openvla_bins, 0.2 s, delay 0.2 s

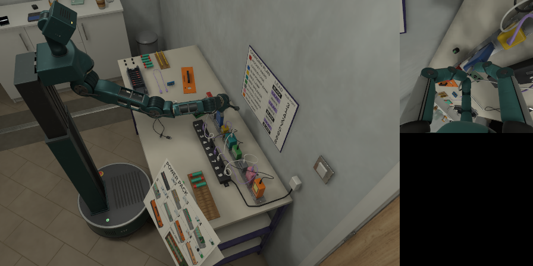R 117 -140 1613, 8 17 98, -80 60 -4, 14, tips 0 -8 136, 23 13 152, -9 5 136. Base. Camera 1298, 1 -64 -77

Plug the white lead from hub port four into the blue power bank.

128 127 129 113 133 125 0 128 128 128 128 128 128 128 128 128 128 128 128
